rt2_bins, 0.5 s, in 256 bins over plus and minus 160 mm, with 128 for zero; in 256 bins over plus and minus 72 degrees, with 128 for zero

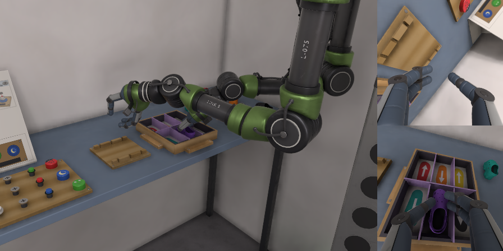R 493 -5 57, 65 -28 -71, -16 -96 23, 18, tips 0 -17 146, 12 16 146, -12 19 147. L 619 196 131, 67 -3 -74, 71 31 63, 30, tips 0 24 145, 12 -23 147, -12 -23 147. Base. Camera -73 990 594, 44 -79 -42, -87 -50 4

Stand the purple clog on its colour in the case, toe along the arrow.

0 128 128 126 128 128 128 254 128 133 126 128 125 127 128 124 126 128 128 128 128 128 128 196 128 128 128 128 128 128 128 128 128 128 128 128
